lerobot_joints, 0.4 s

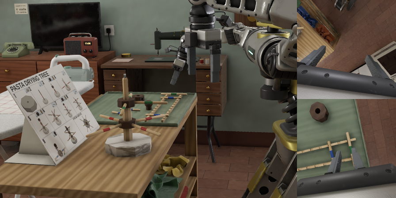R joints 114 86 -131 46 -64 61 -34, 356 -739 888, 35 -7 -93, -23 -97 -1, 29. L joints 6 117 22 115 -53 101 -122, 300 344 1135, 0 0 -100, -42 91 0, 110. Torso joints 380. Base. Camera 403 1635 1391, 3 -97 -24, -100 -2 -4
{"right_j1.pos": 113.6, "right_j2.pos": 86.2, "right_j3.pos": -131.1, "right_j4.pos": 45.7, "right_j5.pos": -64.2, "right_j6.pos": 60.8, "right_j7.pos": -33.6, "right_grip.pos": 26, "left_j1.pos": 5.6, "left_j2.pos": 117.2, "left_j3.pos": 21.9, "left_j4.pos": 115.0, "left_j5.pos": -52.9, "left_j6.pos": 100.7, "left_j7.pos": -122.3, "left_grip.pos": 100, "t1.pos": 379.8, "forward.pos": 0.0, "left.pos": 0.0, "turn_left.pos": 0.0}

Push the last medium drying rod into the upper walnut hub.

{"right_j1.pos": 100.6, "right_j2.pos": 83.2, "right_j3.pos": -121.3, "right_j4.pos": 38.3, "right_j5.pos": -58.5, "right_j6.pos": 60.9, "right_j7.pos": -40.2, "right_grip.pos": 26, "left_j1.pos": 5.5, "left_j2.pos": 117.3, "left_j3.pos": 21.9, "left_j4.pos": 114.9, "left_j5.pos": -52.9, "left_j6.pos": 100.7, "left_j7.pos": -122.3, "left_grip.pos": 100, "t1.pos": 379.7, "forward.pos": 0.0, "left.pos": 0.0, "turn_left.pos": 0.0}
